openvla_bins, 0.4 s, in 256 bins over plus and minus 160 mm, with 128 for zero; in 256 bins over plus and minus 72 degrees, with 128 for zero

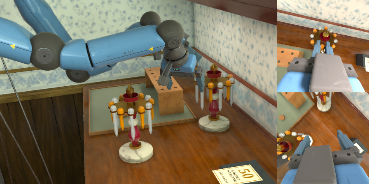R 148 -21 1024, 29 59 76, 91 8 -41, 94. L 219 -135 1238, 79 51 35, 18 34 -92, 19. Base. Camera 637, -8 -93 -36

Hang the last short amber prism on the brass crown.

128 128 128 128 128 128 255 131 140 126 128 129 129 20 128 128 128
